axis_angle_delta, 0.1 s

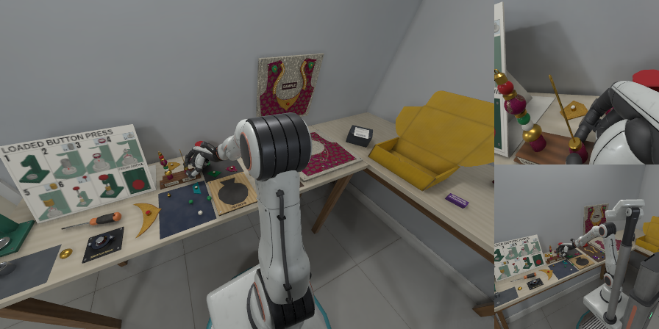R 660 121 39, -2 74 -68, 100 3 0, 8, tips 24 45 154, 25 85 156, 9 64 88, -14 61 79, -31 59 72. Base. Camera 16 118 595, 67 -34 -66, -45 -89 0

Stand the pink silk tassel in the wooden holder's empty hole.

position: 0.0 0.0 0.0; gripper: 0.5; thumb: 0.0 0.1 0.0; index: 0.0 -0.1 0.0; middle: 0.0 0.0 0.0; ring: 0.0 0.0 0.0; little: 0.1 0.0 0.0
